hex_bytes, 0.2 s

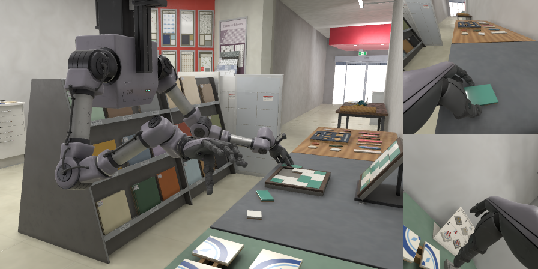R 57 242 765, 31 61 -73, 61 -72 -34, 96, tips 15 -12 123, 26 105 124, 5 106 125, -16 106 122, -40 102 103. L 458 455 1628, 52 82 -24, -33 -7 -94, 29, tips 16 -16 125, 23 -76 126, 5 -44 74, -11 -40 65, -27 -38 59. Base. Camera 467, 0 18 98, 100 -1 0

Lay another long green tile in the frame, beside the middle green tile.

80080080080080080000080080080080080080080080080080080080080080080084B82277D7E57E8838DDA8037AE7F37F38427F48008007F38008007F38008007ED800800800
